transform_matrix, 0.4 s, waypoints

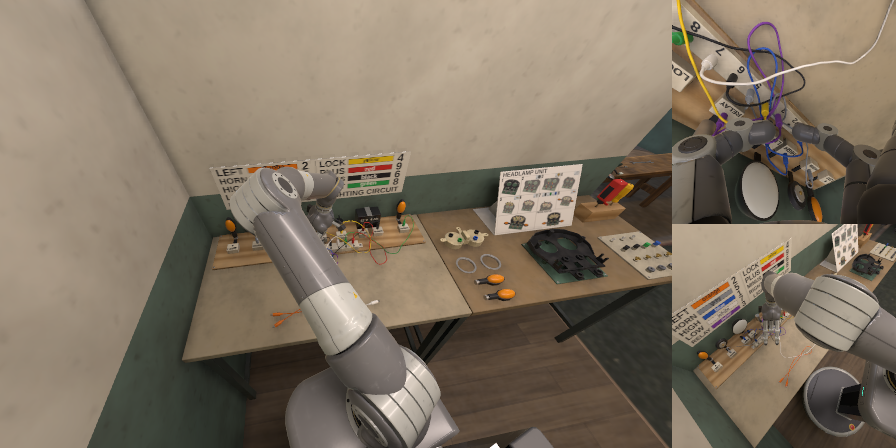R 661 -79 121, 8 20 -98, -54 83 12, 17, tips 0 -21 158, 30 125 157, 0 19 160, -30 125 157. Base. Camera 13 123 890, 64 -29 -71, -41 -91 0
matrix: -0.840 -0.536 0.080 0.661 -0.514 0.835 0.197 -0.079 -0.172 0.124 -0.977 0.121; gripper: 0.017; thumb: 0.000 -0.021 0.158; index: 0.030 0.125 0.157; middle: 0.000 0.019 0.160; ring: -0.030 0.125 0.157
base: 0.000 0.000 0.000

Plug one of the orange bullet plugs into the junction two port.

matrix: -1.000 -0.009 0.018 0.592 -0.001 0.910 0.415 -0.017 -0.020 0.415 -0.910 0.103; middle: 0.000 0.020 0.160; ring: -0.030 0.124 0.157
